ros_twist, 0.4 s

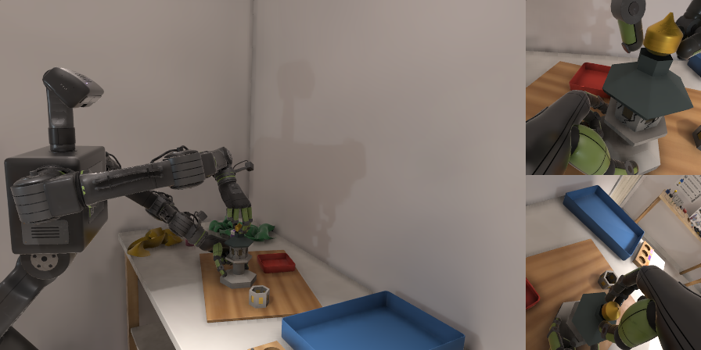R 502 41 184, -2 3 -100, 46 -89 -3, 27, tips 15 26 124, 23 67 126, 6 68 125, -9 40 66, -21 39 59. L 491 57 39, 38 -56 -74, -84 -54 -2, 48, tips 21 -4 124, 17 -90 125, 6 -44 70, -10 -40 62, -22 -40 56. Base. Camera 394 -1138 569, 14 97 -18, 99 -14 3

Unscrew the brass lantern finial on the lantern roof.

right_twist: {linear: {x: -0.001, y: 0.002, z: 0.001}, angular: {x: -0.02, y: 0.02, z: -0.82}}
right_gripper: {position: 0.017}
right_thumb: {thumb_x: 0.001, thumb_y: 0.014, thumb_z: -0.004}
right_index: {index_x: 0.000, index_y: -0.008, index_z: -0.003}
right_middle: {middle_x: 0.000, middle_y: -0.004, middle_z: 0.000}
right_ring: {ring_x: 0.000, ring_y: 0.000, ring_z: 0.000}
right_little: {little_x: 0.000, little_y: 0.000, little_z: 0.000}
left_twist: {linear: {x: 0.000, y: 0.000, z: 0.000}, angular: {x: 0.00, y: 0.00, z: 0.00}}
left_gripper: {position: 0.033}
left_thumb: {thumb_x: -0.002, thumb_y: 0.014, thumb_z: 0.000}
left_index: {index_x: 0.000, index_y: -0.014, index_z: 0.000}
left_middle: {middle_x: 0.000, middle_y: 0.000, middle_z: -0.007}
left_ring: {ring_x: 0.000, ring_y: 0.000, ring_z: -0.006}
left_little: {little_x: 0.002, little_y: -0.001, little_z: -0.003}
cmd_vel: {linear: {x: 0.000, y: 0.000}, angular: {z: 0.000}}
